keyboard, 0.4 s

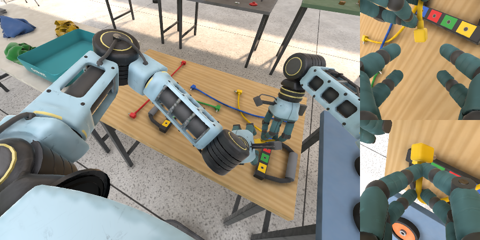R 292 448 278, -11 91 -39, 16 40 90, 0, tips 19 -2 130, 19 6 133, -19 8 133, -19 -11 133. L 208 436 250, 55 68 48, 7 53 -84, 43, tips 19 30 131, 19 -30 131, -19 -30 131, -19 30 131. Base. Camera 589, 0 79 62, 100 0 0

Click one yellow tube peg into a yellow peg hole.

L> a2 f1 w4 k7 l2
